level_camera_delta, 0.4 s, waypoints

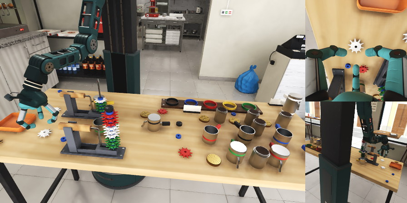R -445 462 583, 0 100 1, 50 -1 87, 50, tips 0 -33 138, 29 17 138, -28 16 138. Base. Camera 521, 1 51 86, 100 -3 0

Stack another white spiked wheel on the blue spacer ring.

R494561494499500500501i500500500m500500500 B500500500
